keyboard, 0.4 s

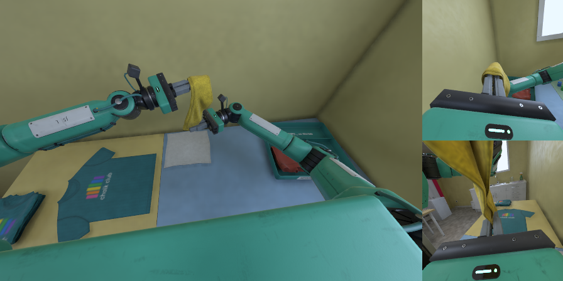R -79 421 391, -90 0 -45, -45 -1 90, 4. L -59 243 417, 89 -7 44, 44 32 -84, 4. Base. Head -8 52. Camera 726, 0 79 61, 100 0 0

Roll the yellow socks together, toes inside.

R> d7 r8 w3 x4 L> k24 e2 l12 x3
